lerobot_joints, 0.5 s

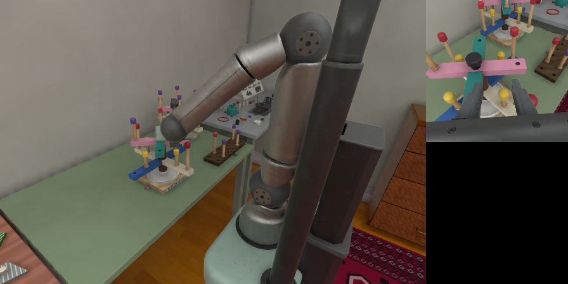R joints -1 -8 22 142 -77 51 124, 421 -21 252, 60 -60 -52, -70 -71 1, 41. Torso joints 464. Base. Camera -98 526 618, 48 -75 -46, -83 -55 4
{"j1.pos": -0.7, "j2.pos": -8.0, "j3.pos": 22.5, "j4.pos": 142.1, "j5.pos": -76.9, "j6.pos": 51.2, "j7.pos": 123.8, "grip.pos": 37, "t1.pos": 464.2, "forward.pos": 0.0, "left.pos": 0.0, "turn_left.pos": 0.0}

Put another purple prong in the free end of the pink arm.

{"j1.pos": 4.3, "j2.pos": -15.9, "j3.pos": -2.6, "j4.pos": 138.1, "j5.pos": -52.7, "j6.pos": 32.6, "j7.pos": 76.9, "grip.pos": 37, "t1.pos": 464.2, "forward.pos": 0.0, "left.pos": 0.1, "turn_left.pos": 0.0}
